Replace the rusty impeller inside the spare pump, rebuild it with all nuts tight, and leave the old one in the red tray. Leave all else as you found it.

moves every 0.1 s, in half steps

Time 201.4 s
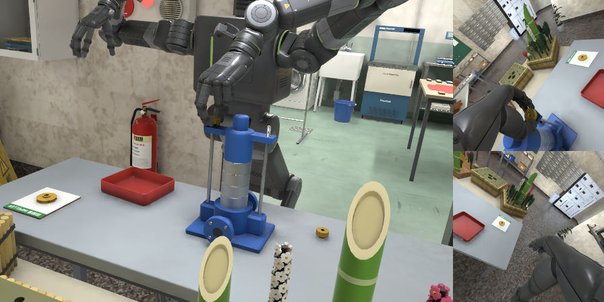C519 R408534559500600500450500413096t515488623i521606624m504606625r487607622l472604602e398521647 L500552454500600501564500577019t515470624i524437625m506436625r490457556l478458551e591476484

L502498499499394498500e442516467
L502498499500386500500
L502498499500382500500
L502498499500380500500e380470501
L504498498499380498500
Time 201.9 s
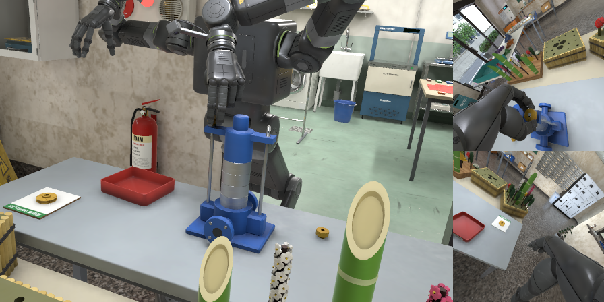C519 R408534559500600500450500413096t515488623i521606624m504606625r487607622l472604602e398521647 L500552454500600500473500596019t516471624i524437625m506436625r490457556l478458551e571475479

L504498498500380500500e391492505
L504498498500380500500
L504498500500380500500
L504498500502382499500e429522498
L504498500502382499500
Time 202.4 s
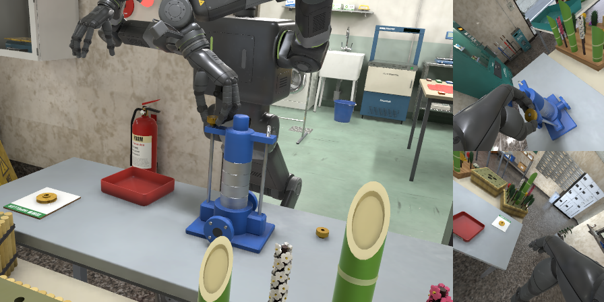C519 R408534559500600500450500413096t515488623i521606624m504606625r487607622l472604602e398521647 L500552454500600500404500529019t516471624i524438625m507437625r490457556l478458551e548476479

L503496501500394500500
L503498501500436500500
hold
Lt501482494m499508497
L503496501500500500500t501487497i499507498m499505498
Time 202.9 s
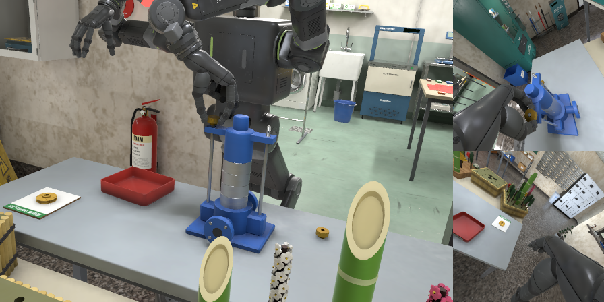C519 R408534559500600500450500413096t515488623i521606624m504606625r487607622l472604602e398521647 L500552454500600500400500491019t515471624i524438625m506436625r490457556l478458551e543480478

Lt501485496m500506498
Lt501483495i499509497m500507497
hold
L504498500498502501500t501492498i499504499m500503499
L504496500498504501500t500501500i500499500m499500500
L503496501500512500500t500501500m500499500
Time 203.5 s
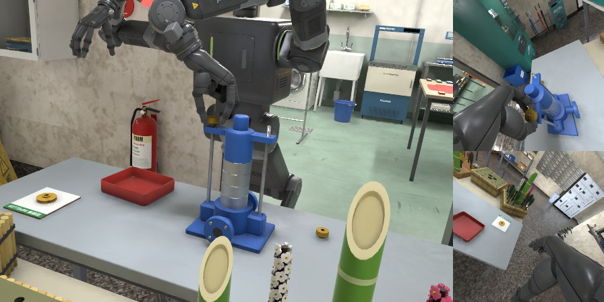C519 R408534559500600500450500413096t515488623i521606624m504606625r487607622l472604602e398521647 L500552454500600500400500491020t515472624i524438625m506436625r490457556l478458551e543480478

L503496501500524500500t500501500i500498500m500498500
L503496501501552502500t500501500i500497500m500497500
L502496499501588502500t500503500i500496500m500496500e533472510
L504494500500612500500t499504500
L504494500500620500500t500502500i500496500r500501501l500501501
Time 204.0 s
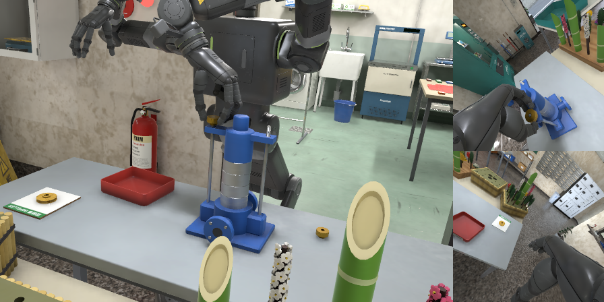C519 R408534559500600500450500413096t515488623i521606624m504606625r487607622l472604602e398521647 L500551454500600500410500544028t515476625i524433625m506433625r490457556l478458551e549476480

L504496498500618500500t500501500r500501502e580482502
L503500497500620500500m500496501e599510487
L501500497500620500500r500502503l501502502
L502498499501620502500t500499500i499500500m500499500r500503504l501501505
L500496500501620502500r500501506e622536499
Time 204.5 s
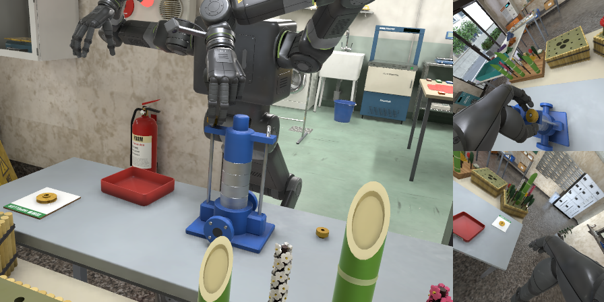C519 R408534559500600500450500413096t515488623i521606624m504606625r487607622l472604602e398521647 L501551454500600500490500599032t515477625i524430625m506430625r490460559l478460553e574478477

L501496502500618500500r500500505l500500503
L502498499500612500500l500500502
L501500497501604502500r500500502l500500502e586552506
L503500497501598502500r500500502
L501500497501592502500l500500502
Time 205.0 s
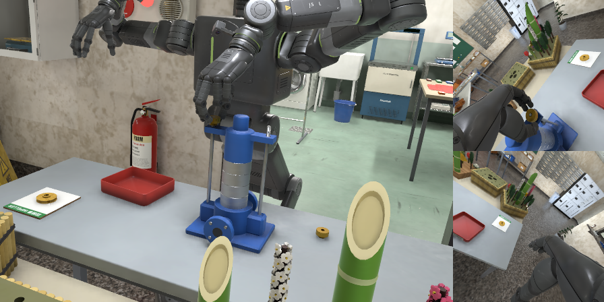C519 R408534559500600500450500413096t515488623i521606624m504606625r487607622l472604602e398522647 L501550455501600500568499573031t515476625i523430625m506430625r490460565l478460558e596489478

L500498496501590502500e528560490
L498500496500590500500e513576479
L501500497500594500500e494584472
L502502499500598500500e476584467
L502500499501606502500
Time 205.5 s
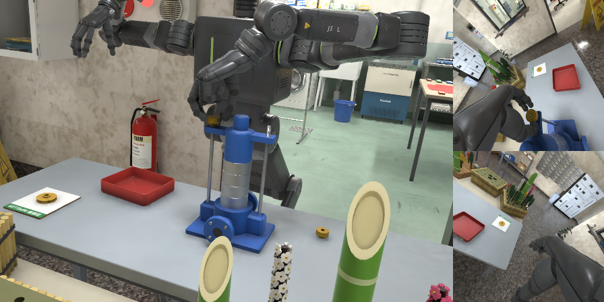C519 R408534559500600500450500413096t515488623i521606624m504606625r487607622l472604602e398522647 L501550454501600500600499497031t515476625i523430625m506430625r490460566l478460559e598507473

L500500500501614502500
L500500500500620500500
L498500501500622500500
L498500501500622500500e389498477
L500500500500620500500
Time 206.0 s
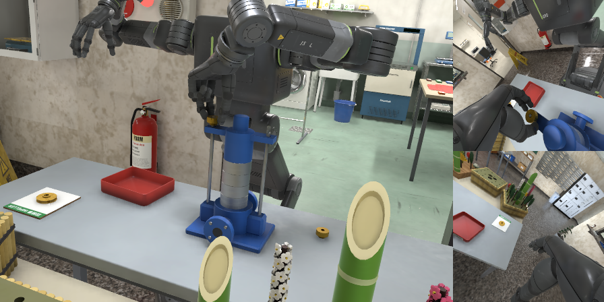C519 R408534559500600500450500413096t515488623i521606624m504606625r487607622l472604602e398521647 L501551454500600501552501415031t515476625i523430625m506430625r490460566l478460559e577513466

L502500499497622499500e387490491
L500502500497622499500e393470501
Re500502500 L500502500497614499500e410430514
L502498499497604499500e424402527
L506500499497578499500e443418525
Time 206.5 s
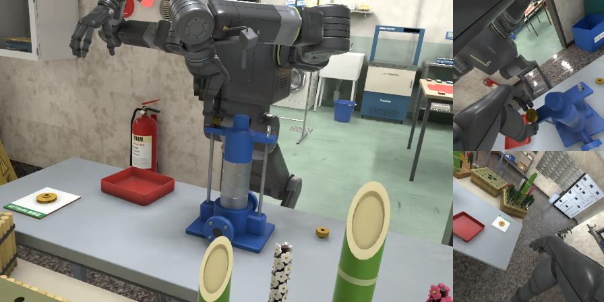C519 R408534559500600500450500413096t515488623i521606624m504606625r487607622l472604602e398522647 L500551454499600500459500409031t515476625i523430625m506430625r490460566l478460559e554502467

L506498499499542498500
hold
hold
hold
Lt500497500i500503500m500502500
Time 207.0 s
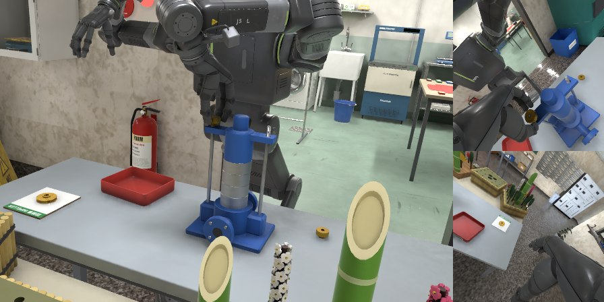C519 R408534559500600500450500413096t515488623i521606624m504606625r487607622l472604602e398522646 L501551454500600500443501418031t515476625i523430625m506430625r490460566l478460559e550497469

Lt500495500i500505500m500504500
L500500500498498501500t500495500i500505500m500504500
L502500499500492500500t499500500i500505500m500504500
L503500501500476500500i500505500m500504500
L504498500501456502500i500501500m500504501e524500496
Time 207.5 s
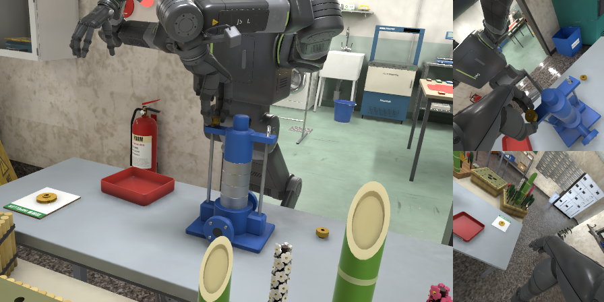C519 R408534559500600500450500413096t515488623i521606624m504606625r487607622l472604602e398522646 L500551454501600500449500414023t515474625i524436626m506435625r490460566l478460559e551497469

L503498501499426503500t500494499i500502499m500501500
L502498499500400500500t501487497i499505498m500503498r500500498l501500498e566496495
L502500499500386500500t502482495i499508497m500505496r500500497
L503498501500382500500t504481494i499509497m500506496l501499497e608516498
L503498501501380502500t504480494i498510497m500507497r500500497
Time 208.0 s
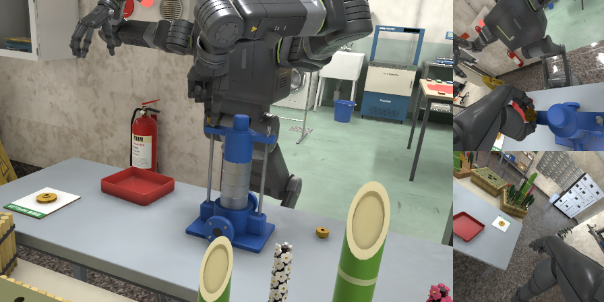C519 R408534559500600500450500413096t515488623i521606624m504606625r487607622l472604602e398522647 L500552454501600499526499403019t513471624i524437625m506437624r491460563l479460557e568498468

L504496500501380502500t505480494i498511497r500500497l500500498
L503496501499382503500l500500498
L503498501498382501500m500508497r499500497l500500498e599478535
L503498501499388503500
L503498501499392503500r500499497l500499498e560454541
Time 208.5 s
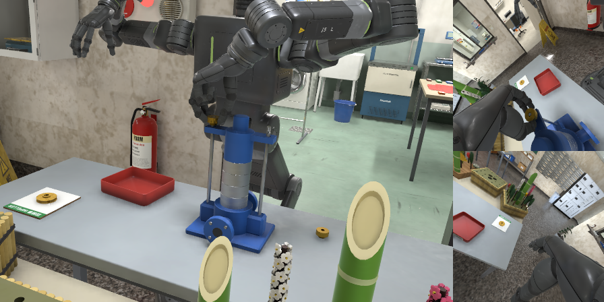C519 R408534559500600500450500413096t515488623i521606624m504606625r487607622l472604602e398521647 L500552454501600500595499469018t513470624i524437625m506437624r490460559l479460554e592496474

L501498502499402503500
L501498502500412500500e511428539
L501498502500418500500t505481494i498512496r500499498l500499498
L501498502500422500500
L501498502497428499500e469430529
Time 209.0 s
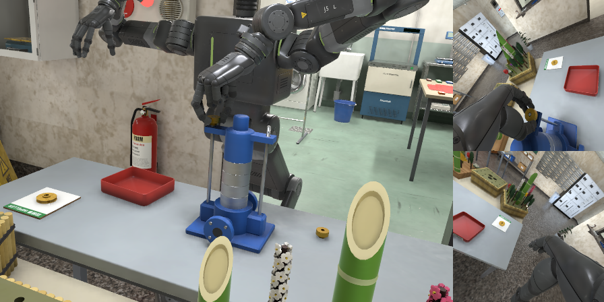C519 R408534559500600500450500413096t515488623i521606624m504606625r487607622l472604602e398522646 L501552454500600501591500542018t513471624i524437625m506437624r490458556l478458551e595480483

L501498502497430499500t506480494r499499499e471460513
L501498502499424498500e473490494
L501498502499410498500e464510479
L500498500499398498500e447524464
L500498500497388499500e425526459
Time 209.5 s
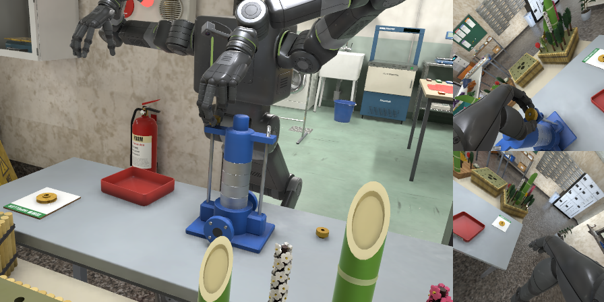C519 R408534559500600500450500413096t515488623i521606624m504606625r487607622l472604602e398522647 L501551454500600501551499586018t514470624i524436625m506437624r490458556l478458551e587477481

L500498500497382499500
L500498500499382498500
L500498500499380498500
L499498498499380498500e389492501
L501498497499380498500
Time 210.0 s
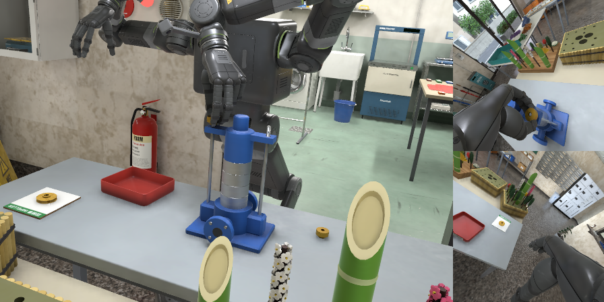C519 R408534559500600500450500413096t515488623i521606624m504606625r487607622l472604602e398522647 L501551454499600500448499585018t515471624i524436625m506438624r490458556l478458551e562477477

L501498497499380498500e406502509
L501498497501380497500m499506498r500499500
L501498497501380497500e435520502
L504498498502392499500
L504498498499432498500
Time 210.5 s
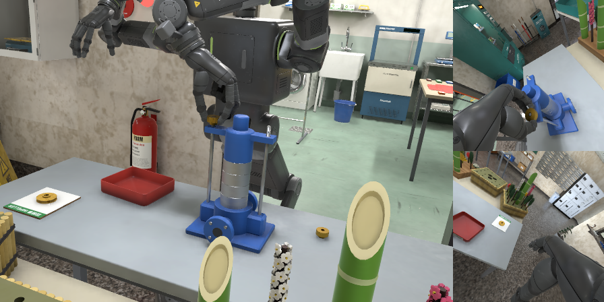C519 R408534559500600500450500413096t515488623i521606624m504606625r487607622l472604602e398522646 L500551454499600500400499503018t515471624i524437625m506438625r490457556l478458551e545480478

L504498498499472498500
hold
hold
Lt504481494
L504498498500502500500t502491498i499506499m500503499
L504496498500506500500t500501500i500499500m500499500
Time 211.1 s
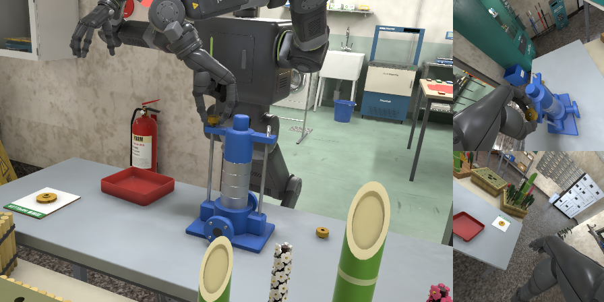C519 R408534559500600500450500413096t515488623i521606624m504606625r487607622l472604602e398522646 L500551454500600500400500491018t515471624i524437625m506438625r490457556l478458551e544481477

L504496498500516500500
L504496498500530500500t500501500i500498500m500498500
L504496498500564500500t500501500i500498500m500498500
L502494499500596500500t500502500i500497500m500496500e536472508
L503496501500614500500t500503499i500496499m500495500r500501502l500500502
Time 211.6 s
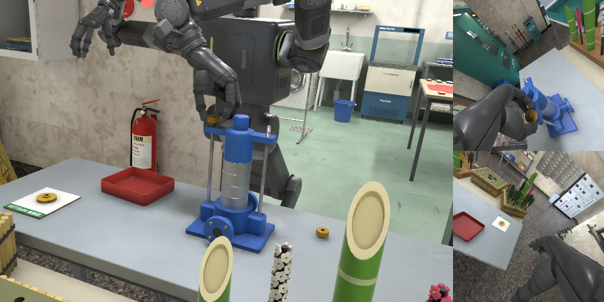C519 R408534559500600500450500413096t515488623i521606624m504606625r487607622l472604602e398522646 L501551454500600500405500531025t514474625i524434626m506435625r490457556l478458551e548478478

L503496501500618500500i500497500r500502506l501502505e569472507
L502498499500620500500t501501500m501496501r500502504l501503505
L503498497500620500500r500503504l501502505
L504498498500620500500r500502503l500500503e608510498
L502498499500618500500r500501503l500500503
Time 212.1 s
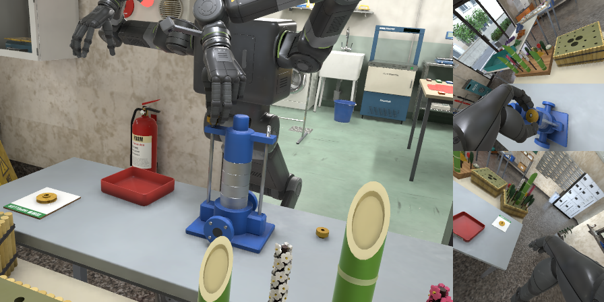C519 R408534559500600500450500413096t515488623i521606624m504606625r487607622l472604602e398522646 L501550454500600500475500597031t515476624i524430626m506430625r490461562l479460557e569476478

L501498502500620500500
L500498500500620500500r500500502e615550502
L502498499500610500500r500500502
L503498497501602502500
L501500497501596502500r500499501e560548502
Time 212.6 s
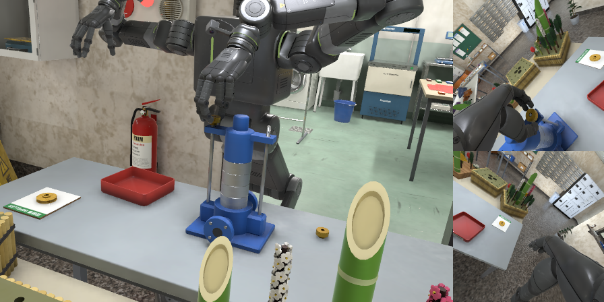C519 R408534559500600500450500413096t515488623i521606624m504606625r487607622l472604602e398522647 L501550455501600500566500575031t515476624i524431626m506430625r490461565l478460559e594487479

L501500497501592502500e541556495
L499500498500590500500e523572483
L501502497500590500500e508588474
L501500497500594500500e489586470
L501500497500600500500e469578465
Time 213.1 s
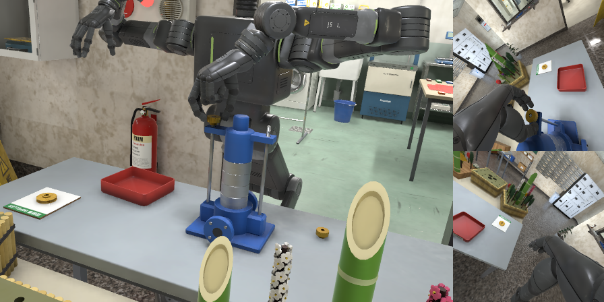C519 R408534559500600500450500413096t515488623i521606624m504606625r487607622l472604602e398522647 L501550454500600500600500508031t515476624i524431626m506430625r490460566l478460559e599504475

L502500499500606500500
L500502500500612500500
L498500501500618500500
L498500501500620500500e398506473
L500500500500622500500e390494479
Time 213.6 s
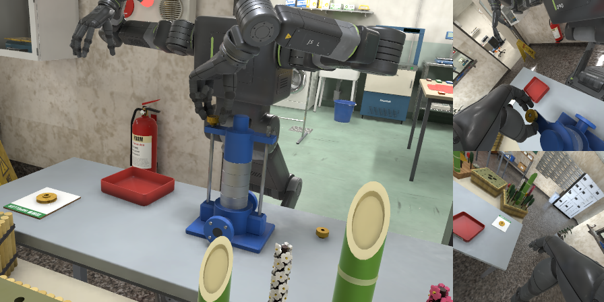C519 R408534559500600500450500413096t515488623i521606624m504606625r487607622l472604602e398522646 L501550454500600500565500424031t515476624i524431626m506430625r490460566l478460559e581513467

Re501498502 L502502499500620500500e386486485
L502502499499622498500
L500500500499618498500e399466505
Re499502498 L501504502497610499500e413430517
L502500499497600499500e429408527
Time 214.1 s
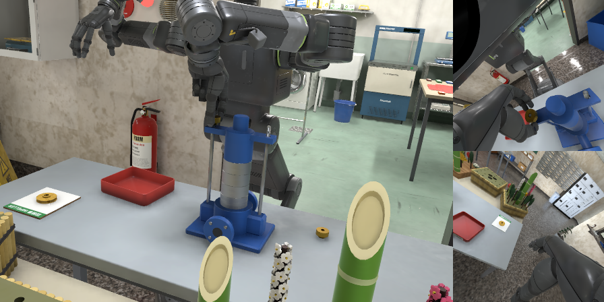C519 R408534559500600500450500413096t515488623i521606624m504606625r487607622l472604602e398522646 L500552454500600501472500404031t515476624i524431626m506430625r490460566l478460559e557506466

L506498499499572498500e450424526
hold
L504500498500508500500
hold
hold
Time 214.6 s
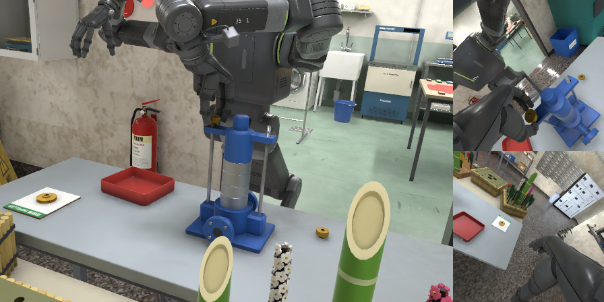C519 R408534559500600500450500413096t515488623i521606624m504606625r487607622l472604602e398521647 L501551454500600501443501418031t515476624i524431626m506430625r490460566l478460559e550497469

hold
hold
hold
L501500502
hold
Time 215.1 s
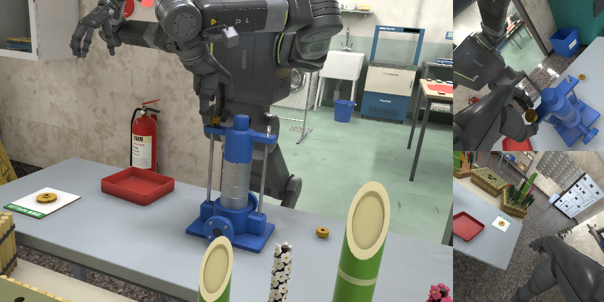C519 R408534559500600500450500413096t515488623i521606624m504606625r487607622l472604602e398521647 L500552454500600500444500417031t515476624i524431626m506430625r490460566l478460559e550497469

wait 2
Lt500496500i500505500m500504500
Lt500495500i500506500m500505500
L504498498500498500500t500495500i500506500m500505500
L504498498500494500500t499500500i500505500m500505500
L503498501500478500500t500496499i499503499m500502499
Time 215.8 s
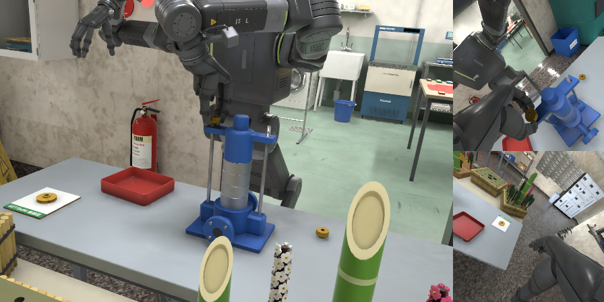C519 R408534559500600500450500413096t515488623i521606624m504606625r487607622l472604602e398521647 L500552454501600500445501417023t515474625i524436626m506435625r490460566l478460559e550497469

L503498501498456501500t501487497i499506498m500504498r500500498l500500499
L503498501498426501500t503479494i498509497m499507497r500500497l501500497e545502493
L503498501501400502500t503484496i499507498m499505498e570496495
L504498500501384502500t504483495i498509497m500506498r500500497
L504498500501380502500t504481494i498510497m500506498r500500497l500500498e612518496
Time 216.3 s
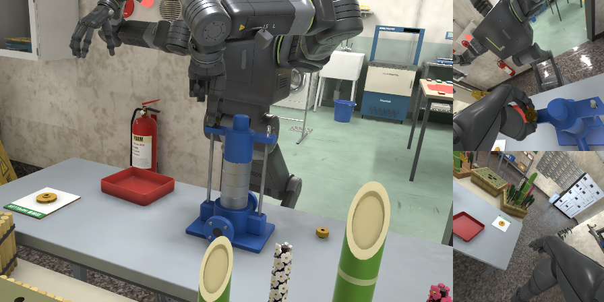C519 R408534558500600500450500413096t515488623i521606624m504606625r487607622l472604602e398522647 L500552454500600500506500400019t514472624i524437625m506438624r490460563l479460556e562497468

L503498503500382500500t504479493i498511496m500507497l500500498
L503498503501380502500t504478493r500500497l500499498
L503498503501380502500r500499497l500499498
L503498503501382502500t505478493l500499498e599478535
L502498504500386500500
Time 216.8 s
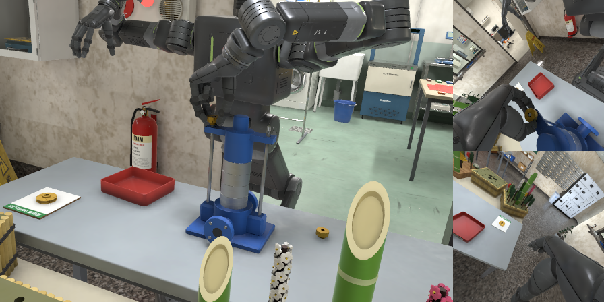C519 R408534558500600500450500413096t515488623i521606624m504606625r487607622l472604602e398521647 L500552454501600500582500443019t513472624i524437625m506438624r490460559l479459553e589498472

L502498504498392501500r500499498l500499498
L502498504499402503500e538444540
L502498504499412503500
L500498504500418500500m500508497r499499499
L500498504500424500500
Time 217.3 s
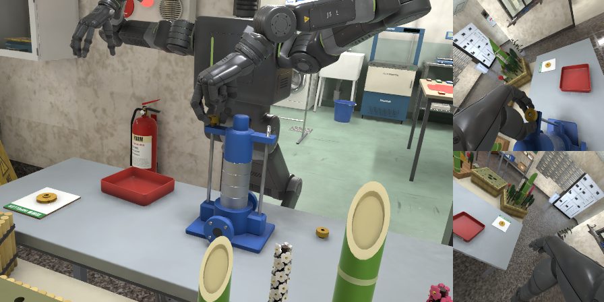C519 R409534559500600500450500413096t515488623i521606624m504606625r487607622l472604602e398522647 L500552454500600500595500530019t513471624i524437625m506438624r490459556l478458551e596484481

L500498504500428500500e467430530
L500498504499430498500e471460513
L500498504499424498500e472490495
L499498503499412498500t507479493i498512496r500499500e463510477
L499498503497398499500e447522464
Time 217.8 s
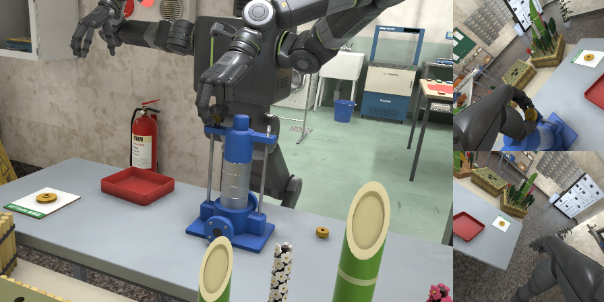C519 R408534559500600500450500413096t515488623i521606624m504606625r487607622l472604602e398521647 L501552454500600501558499582019t514471624i524437625m506438624r490458556l478458551e589476483

L499498503497388499500e425526459
L496498502498384501500
L496498502500382500500
L496498502499382498500
L497498499499380498500e385490503
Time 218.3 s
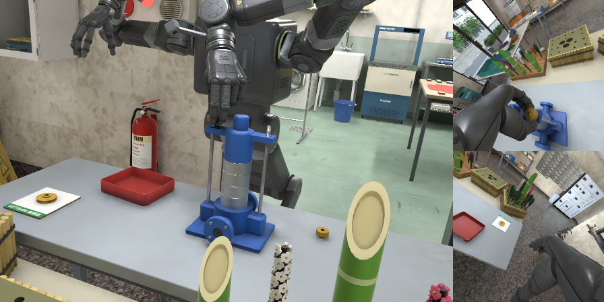C519 R409534559500600500450500413096t515488623i521606624m504606625r487607622l472604602e398522647 L501552454499600500465499594019t515471624i523436625m506438624r490457556l478458551e567477477

L497498499501382497500
L499498498501380497500e406502509
L499498498499380498500
L499498498499380498500t502479493
L501496497500392500500e456524495
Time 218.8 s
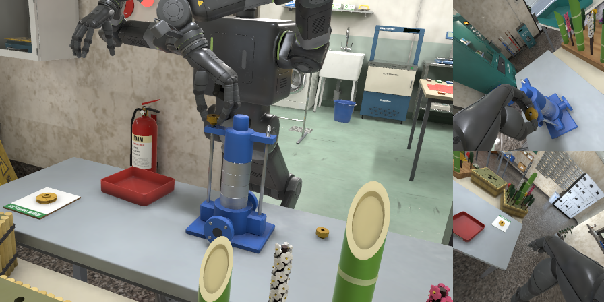C519 R408534559500600500450500413096t515488623i521606624m504606625r487607622l472604602e398522647 L500551455500600500402500522018t517471624i523436625m506439624r490457556l478458551e547479478

L501486497500430500500
L501472497500472500500
L499454503500498500500
L493446514500512500500t501480494e494468522
L473458543500536500500e483460531
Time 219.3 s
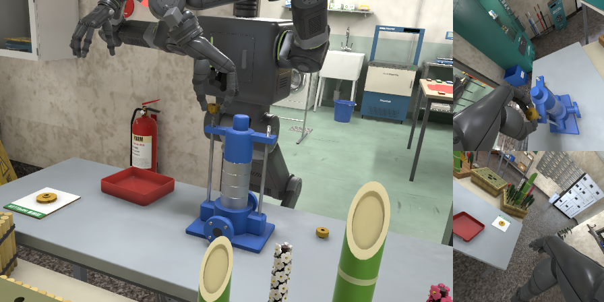C519 R408534559500600500450500413096t515488623i521606624m504606625r487607622l472604602e398521647 L500544455500600500400500494018t516471624i523436625m506439624r490457556l478458551e544478480

L454482569500562500500e478462534
L444516582500584500500
L449548577500598500500
L461580561500602500500
L474598540500598500500
